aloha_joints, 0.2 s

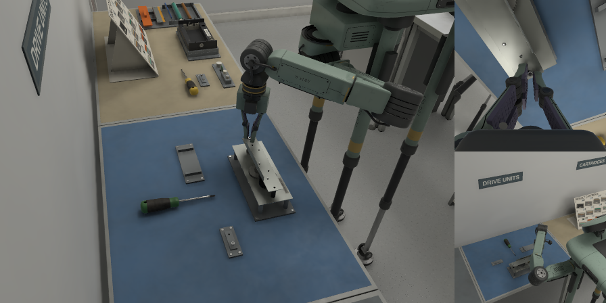R joints -99 100 68 135 67 98 79, 497 154 103, 1 0 -100, 88 -48 0, 8. Torso joints 590. Base. Camera 831 999 814, -23 -72 -66, -96 28 2
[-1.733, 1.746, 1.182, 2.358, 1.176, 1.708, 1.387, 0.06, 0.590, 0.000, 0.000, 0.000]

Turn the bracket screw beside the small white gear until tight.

[-1.738, 1.746, 1.182, 2.356, 1.167, 1.715, 1.901, 0.00, 0.589, 0.000, 0.000, 0.000]
